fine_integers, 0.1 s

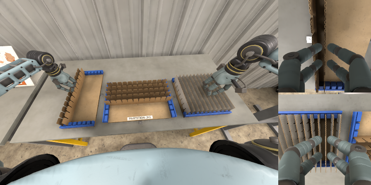R 364 -378 202, 0 0 -100, -1 100 0, 9, tips 19 -12 131, 19 13 131, -19 13 131, -19 -13 131. L 508 407 98, 0 0 -100, 1 -100 0, 9, tips 19 13 131, 19 -12 131, -19 -12 131, -19 12 131. Base. Head -4 57. Camera 123 -5 594, 54 -4 -84, -7 -100 0
36369,-37777,20197,126,-31366,-71,894,1858,-1245,13136,1857,1269,13101,-1857,1269,13101,-1857,-1270,13101,50762,40653,9802,-31380,-109,76,852,1873,1250,13125,1857,-1222,13096,-1857,-1212,13107,-1857,1231,13072,0,0,0,-702,9973

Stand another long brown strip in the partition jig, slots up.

36366,-37782,20198,126,-31367,-82,899,1858,-1172,13092,1857,1295,13062,-1857,1294,13062,-1857,-1297,13062,50759,40559,9044,-31383,-104,75,884,1872,1261,13067,1857,-1256,13108,-1857,-1246,13119,-1857,1209,13095,-5,1,-1,-711,9973
